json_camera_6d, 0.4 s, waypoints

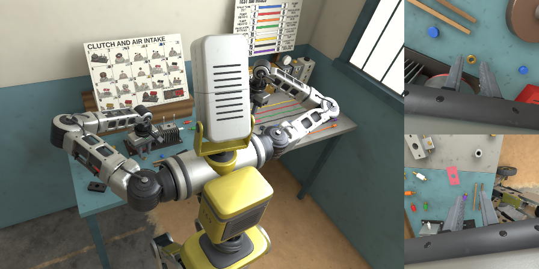R 198 -91 1189, -11 72 68, 67 56 -48, 26. L -244 79 1192, -10 73 68, -75 39 -53, 27. Base. Camera 1696, 10 -72 -68
{"right": {"position": [0.198, -0.091, 1.189], "rotation": [0.732, -0.406, 0.547, 0.672, 0.560, -0.484], "gripper": 0.026}, "left": {"position": [-0.244, 0.079, 1.192], "rotation": [0.650, 0.566, -0.507, -0.753, 0.390, -0.530], "gripper": 0.027}, "base": [0.000, 0.000, 0.000]}

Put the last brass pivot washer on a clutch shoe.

{"right": {"position": [0.241, -0.105, 1.198], "rotation": [0.709, -0.430, 0.559, 0.697, 0.544, -0.467], "gripper": 0.026}, "left": {"position": [-0.244, 0.078, 1.192], "rotation": [0.649, 0.566, -0.508, -0.754, 0.391, -0.528], "gripper": 0.027}, "base": [0.000, 0.000, 0.000]}
